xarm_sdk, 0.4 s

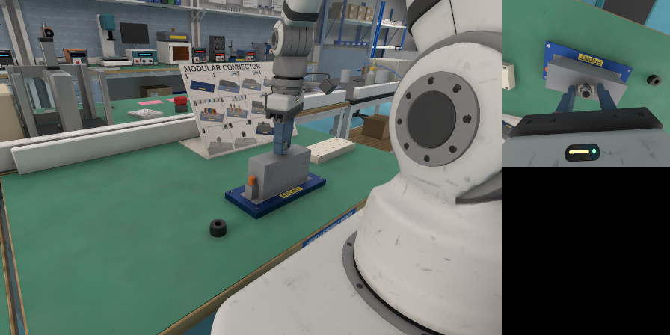R 430 -186 123, 1 -1 -100, -38 93 -1, 41. Base. Camera 26 275 346, 67 -61 -42, -66 -75 4
arm.set_servo_cartesian([430.2, -185.6, 122.8, -179.4, 0.2, -157.9])
arm.set_gripper_position(320)
base.move(0.0, 0.0, 0.0)

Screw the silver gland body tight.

arm.set_servo_cartesian([430.2, -185.6, 122.6, -179.4, -0.3, -106.9])
base.move(-0.1, 0.0, 0.0)
